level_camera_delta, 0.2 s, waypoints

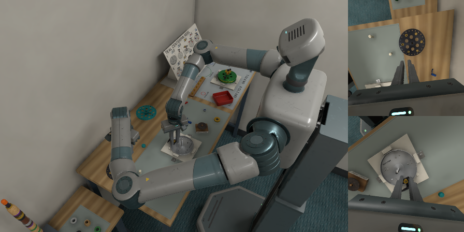R -3 1103 836, 0 100 0, -93 0 -37, 20. L -225 1032 719, 0 100 0, -87 0 48, 13. Base. Camera 1139, 0 73 68, 100 1 0

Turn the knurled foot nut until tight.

R504501503500424500509 L499500500 B500500500
